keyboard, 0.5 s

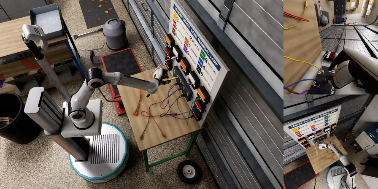R 138 1368 999, 75 61 27, -34 0 94, 9, tips 21 45 177, 22 88 178, 9 61 100, -14 58 90, -31 56 80. Base. Camera 1564, -5 85 53, 100 5 0

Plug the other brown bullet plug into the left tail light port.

> a99 r5 s35 k3 e17 j8 x1 middle 0 0 2 ring 0 -1 3
